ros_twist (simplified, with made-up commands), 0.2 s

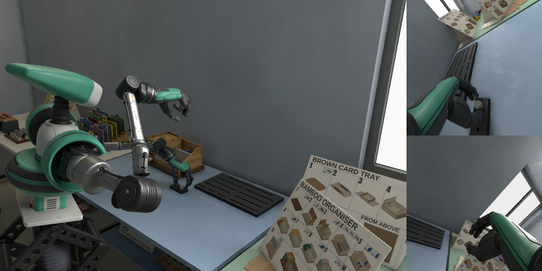R 400 -268 1255, 50 0 -87, 87 1 50, 18, tips 15 30 124, 24 63 125, 7 63 125, -10 41 66, -21 39 59. L 583 69 796, 4 -5 -100, -68 73 -6, 30, tips 15 -24 125, 23 -69 125, 7 -70 125, -10 -40 66, -21 -40 59. Base. Camera -159 -1327 1605, 49 80 -33, 85 -52 1

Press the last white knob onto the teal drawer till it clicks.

right_twist: {linear: {x: 0.000, y: 0.000, z: 0.000}, angular: {x: 0.00, y: 0.00, z: 0.00}}
right_gripper: {position: 0.018}
right_thumb: {thumb_x: 0.000, thumb_y: 0.000, thumb_z: 0.000}
right_index: {index_x: 0.000, index_y: 0.000, index_z: 0.000}
right_middle: {middle_x: 0.000, middle_y: 0.000, middle_z: 0.000}
right_ring: {ring_x: 0.000, ring_y: 0.000, ring_z: 0.000}
right_little: {little_x: 0.000, little_y: 0.000, little_z: 0.000}
left_twist: {linear: {x: 0.003, y: 0.001, z: -0.016}, angular: {x: 0.00, y: 0.00, z: 0.00}}
left_gripper: {position: 0.030}
left_thumb: {thumb_x: 0.000, thumb_y: 0.000, thumb_z: 0.000}
left_index: {index_x: 0.000, index_y: 0.000, index_z: 0.000}
left_middle: {middle_x: 0.000, middle_y: 0.000, middle_z: 0.000}
left_ring: {ring_x: 0.000, ring_y: 0.000, ring_z: 0.000}
left_little: {little_x: 0.000, little_y: 0.000, little_z: 0.000}
cmd_vel: {linear: {x: 0.000, y: 0.000}, angular: {z: 0.00}}
